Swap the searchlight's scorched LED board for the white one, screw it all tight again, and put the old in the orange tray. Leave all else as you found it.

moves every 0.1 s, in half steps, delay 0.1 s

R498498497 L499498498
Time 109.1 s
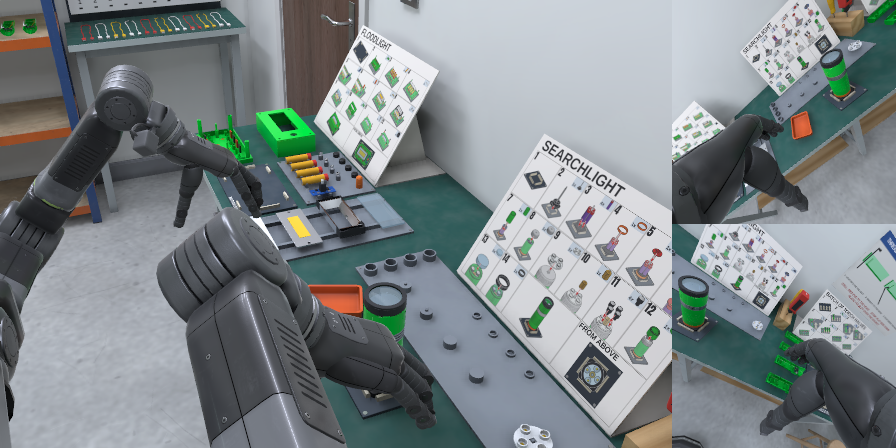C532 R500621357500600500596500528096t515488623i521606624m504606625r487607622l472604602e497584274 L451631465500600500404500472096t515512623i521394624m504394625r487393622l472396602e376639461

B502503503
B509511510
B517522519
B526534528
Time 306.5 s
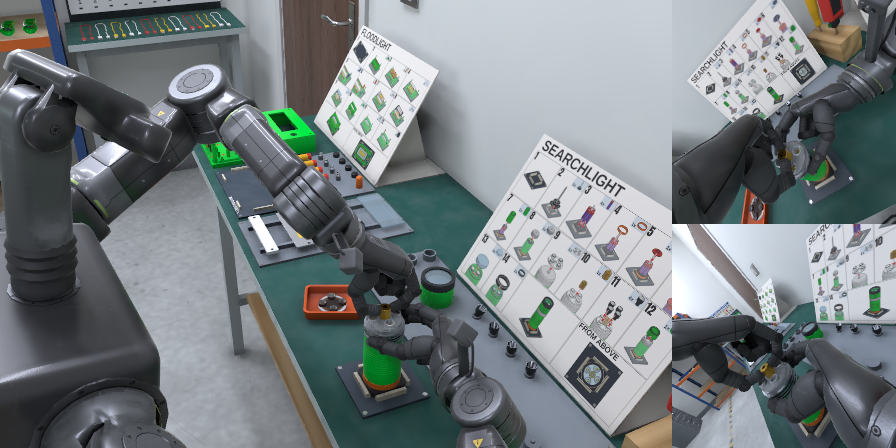C532 R515659430419525554555500583050t516515624i525582625m507580625r490543556l478541551e522654308 L514653432499600500403499477004t518467606i518440607m507455563r490458556l478459551e447596489

L496500498499604498500
L496500498499600498500
L496500498499596498500
L496500498499596498500e507570512
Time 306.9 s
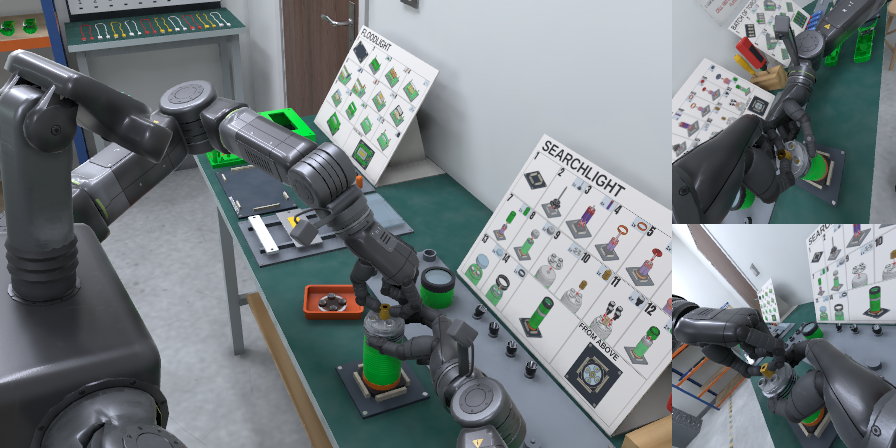C532 R515659430419525554555500583050t516515624i525581625m507580625r490543556l478541551e522654308 L514653432499600501415498552004t517466606i518440607m507455563r490458556l478458551e440608500

L496498498499598498500e528598497
L496500498499602498500e548606475
L496500500499612498500
L495500499499610498500
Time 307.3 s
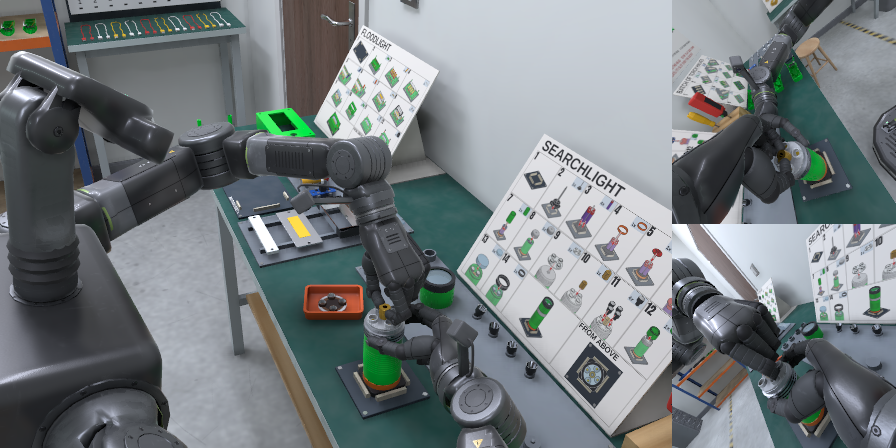C532 R515659430419525554555500583050t516515624i525582625m507580625r490543556l478541551e522654308 L515653431499600500468499595004t517466606i518440607m507455563r490458556l478458551e448625495

L495500499499594498500
L496498500501564497500t501497499i501504498r500499500e535494462
L494498501501534497500t500499500i500501500r500500499
L495496503t500501500i500499500r500501500
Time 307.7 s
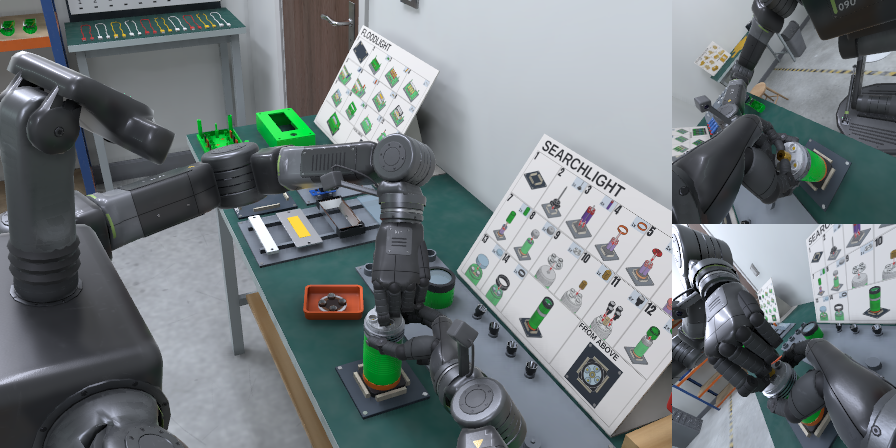C532 R515659430419525554555500583050t516515624i525582625m507580625r490543556l478541551e522654308 L514653431500600500513500599004t517467607i518440607m507455563r490458556l478458551e455626488

L497496502i499498500r500501500
L499496503502480499500t501502500i500497500
L499498503502434499500t500503500i499496500r500499500
L499498505500400500500i500497500e437488562
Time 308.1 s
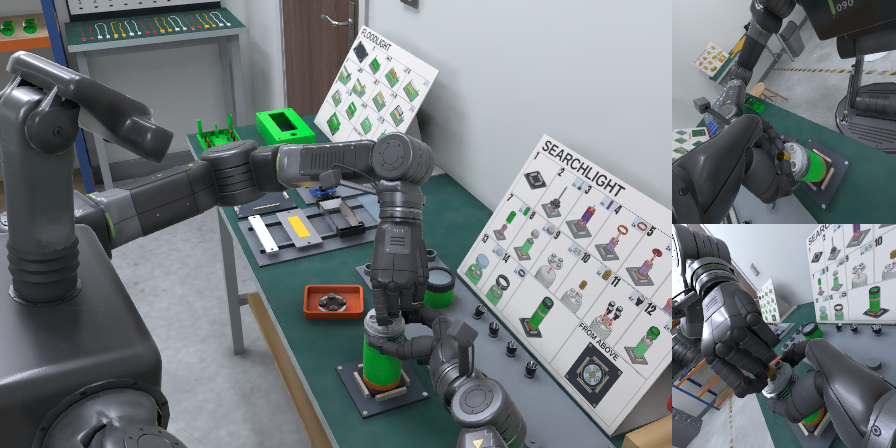C532 R515659430419525554555500583050t516515624i525582625m507580625r490543556l478541551e522654308 L514653431500600501506499600007t517469607i518438608m507455563r490459556l478458551e455625488

L498498504499388498500m500501505r500500503l500501503
L498496501499390498500i500499500m500502507
L498498501498394497500t501500500m500502507r500502507l501502506
L498498501498400497500m499500506r500501505
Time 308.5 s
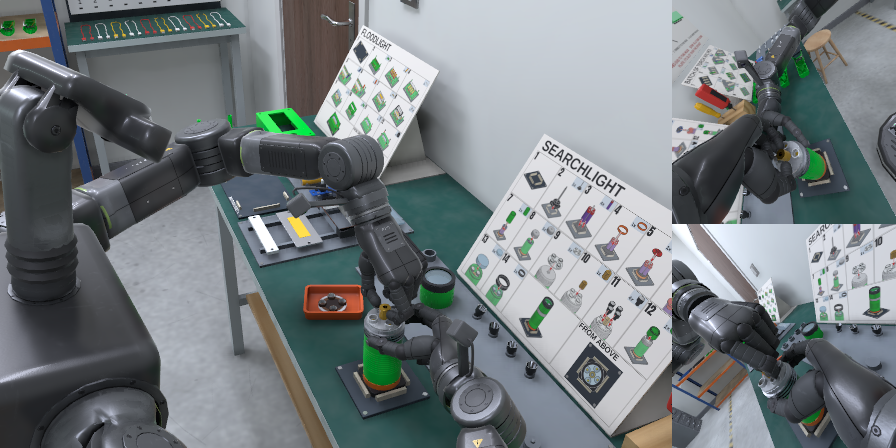C532 R515659430419525554555500583050t516515624i525582625m507580625r490543556l478541551e522654308 L514653432499600501429499571009t517471607i518435608m507457569r490459560l478460555e442619500

L498498501499400498500m499499504r500500504l500500503
L497498499500400500500m500499503r500500502l500500502
L497498499500396500500r500500502l500500502
L498498501500388500500m500500501r500500502
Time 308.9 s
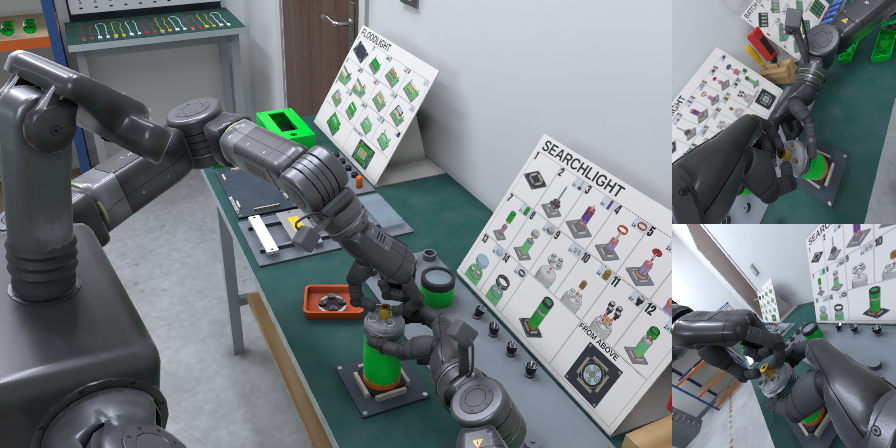C532 R515659430419525554555500583050t516515624i525582625m507580625r490543556l478541551e522654308 L514653432499600501400499508010t518471607i518435608m506457573r490460565l478461559e443610498

L498498501500382500500
L497498499500378500500r500500501
L497500499500378500500e564456409
L496500498501380502500e552422396
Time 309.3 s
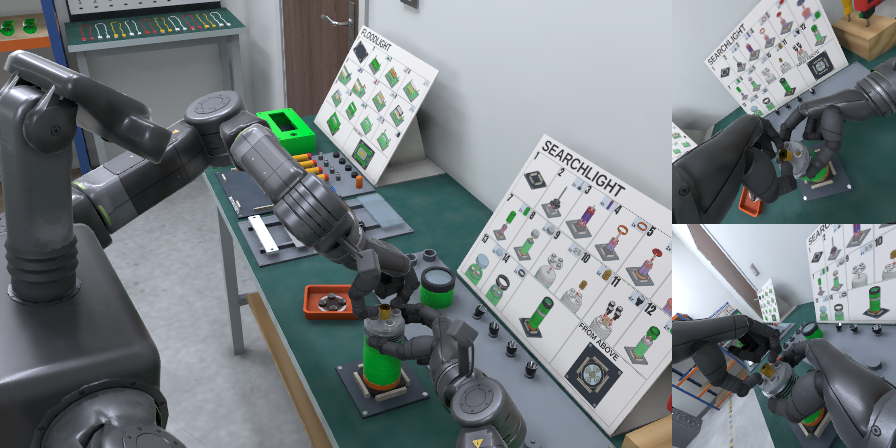C532 R515659430419525554555500583050t516515624i525582625m507580625r490543556l478541551e522654308 L513653432500600499420499440010t518471607i518435608m506457574r490460566l478461559e452606488

L497498499501380502500e534402383
L497496499501378502500
L497498499500378500500
L497500499500380500500e538520432
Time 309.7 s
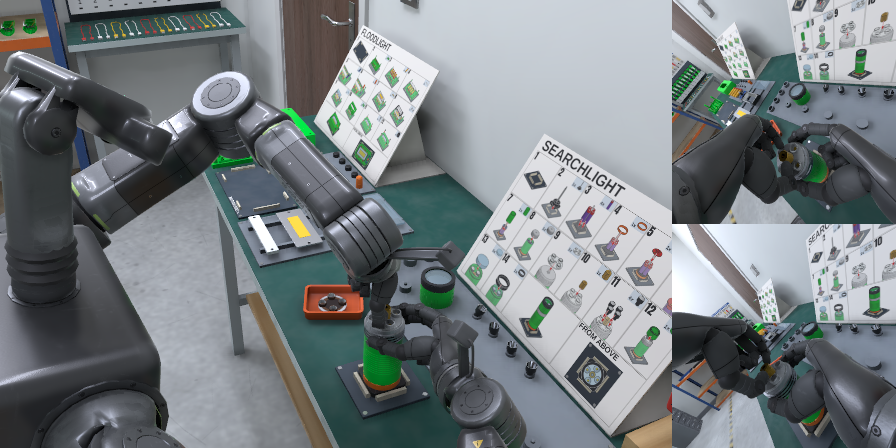C532 R515659430419525554555500583050t516515624i525582625m507580625r490543556l478541551e522655308 L513653431500600499491499400010t518471607i518435608m506457574r490460566l478461559e461592468

L498500501501392502500t500495500i500505500e524502436
L497498499501414502500t500497500e512488446
L497498499500432500500t500500499i501505500e507488458
L498500501500440500500t500500499i500500499e501486464
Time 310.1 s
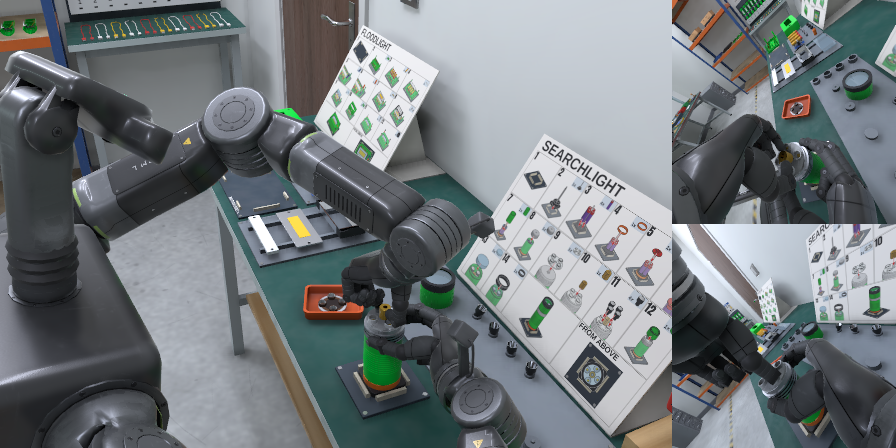C532 R515659430419525554555500583050t516515624i525582625m507580625r490543556l478541551e522654308 L513653431500600500561500421007t517470607i518439608m506457574r490460566l478461559e466592454

L499498503499450498500t501497498i501502499m500500499r500500499l501500499e498474459
L499498503499472498500t501493497i501504497m500500497r500500497l501500497
Lt501492497i501506497
Lm500500497r500500497
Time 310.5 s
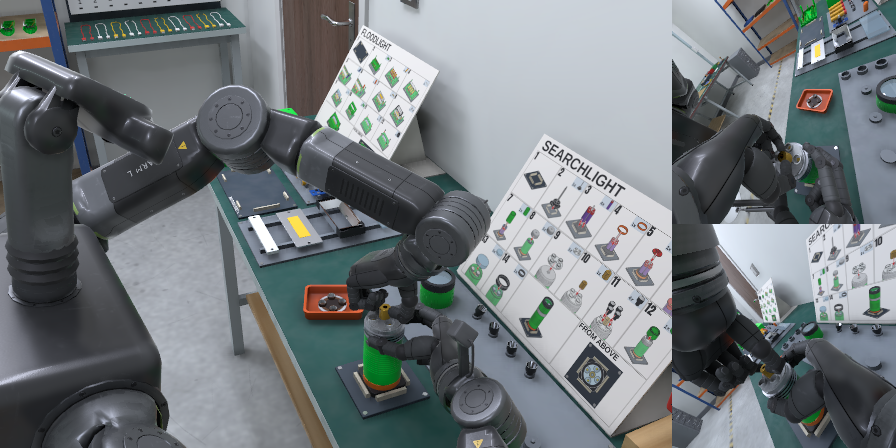C532 R515659430419525554555500583050t516515624i525582625m507580625r490543556l478541551e522654308 L513653431500600500578500438005t517469606i519441606m506457572r490460564l479461558e466589448

Lt501492497i500505498m500500497r500500497l500500498
L497498502500506500500m500500497l500500498
L495500503499542503500m500500497r500500497l500499498e497502518
L493500504499588503500i501506498m500500497r500500497l501499498e497520556
